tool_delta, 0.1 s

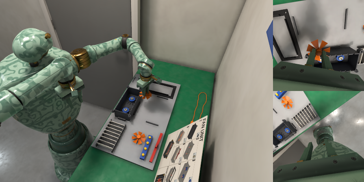R -289 625 547, 1 100 0, -68 1 -73, 40. L 51 795 777, 1 100 0, -67 1 -75, 20. Camera 918, 0 71 71, 100 1 0

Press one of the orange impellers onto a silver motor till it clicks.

R500500500500500500500 L456520499500499500480
